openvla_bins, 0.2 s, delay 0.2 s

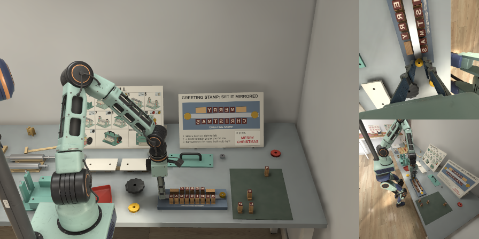R -71 292 1609, 4 82 57, 4 57 -82, 25. Base. Camera 2015, -4 -82 -58

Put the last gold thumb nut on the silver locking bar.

128 128 128 128 128 128 65 128 128 128
